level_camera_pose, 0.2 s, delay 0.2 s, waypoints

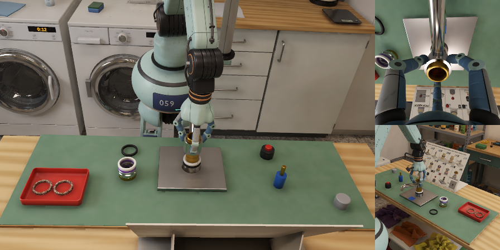R 50 641 744, -5 100 0, 87 5 -50, 47, tips 0 -30 146, 27 16 146, -29 16 146. Base. Camera 764, 3 62 79, 100 -5 0
R512660436495600500587505450047t500500500i500500500m500500500 B500500500

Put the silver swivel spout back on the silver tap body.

R512665436497600501587503452033t500527488i466484480m535481480 B500501500
